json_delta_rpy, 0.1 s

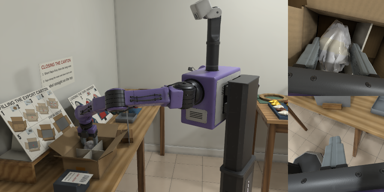R 401 -346 265, 37 75 -55, 90 -44 -1, 0. L 588 361 76, 10 -19 -98, -90 -43 0, 60. Base. Camera -463 1193 705, 60 -76 -26, -79 -62 -2

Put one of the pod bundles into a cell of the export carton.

{"right": {"grip": 0.01}, "left": {"position": {"x": 0.2, "y": -0.3, "z": -2.0}, "grip": 0.62}}
